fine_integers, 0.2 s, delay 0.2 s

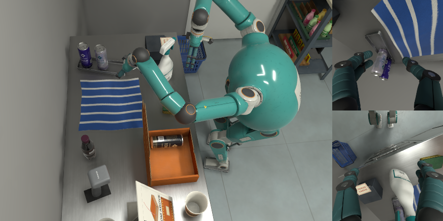R 370 36 176, 0 0 -100, 0 100 0, 126, tips 0 -75 146, 12 74 147, -12 74 147. L 680 198 152, 47 -30 -83, 27 95 -19, 67, tips 0 43 146, 12 -41 147, -12 -41 147. Base. Camera 343 1092 1307, 6 -53 -85, -97 -22 7
37027,3555,17578,-2,31412,-3,12610,0,-7487,14559,1151,7361,14675,-1151,7361,14675,67966,19772,15230,2908,25791,-3426,6680,0,4258,14553,1152,-4126,14703,-1151,-4137,14669,0,0,0

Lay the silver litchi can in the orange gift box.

37009,3579,17586,-2,31416,4,12610,0,-7487,14560,1151,7360,14675,-1152,7360,14675,75044,15429,11865,6286,21198,-4158,6671,0,4231,14552,1151,-4114,14704,-1151,-4120,14673,0,2,0
